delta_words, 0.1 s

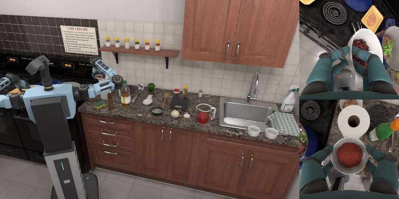R -476 882 1924, 0 91 42, 100 0 0, 70, tips 19 -41 131, 19 45 131, -19 44 131, -19 -42 131. L -1131 961 1822, 10 80 59, 88 -34 32, 0, tips 18 8 130, 19 -5 129, -19 -8 129, -19 6 130. Base. Camera 1161, 0 51 86, 100 0 0

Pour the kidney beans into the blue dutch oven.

R right 1 near 1 tipaway 0 close 15t500528496i503455488m503456488r503543488 L right 1 up 2 near 1 tipaway 0t500475485i500533475m500534475r500465473
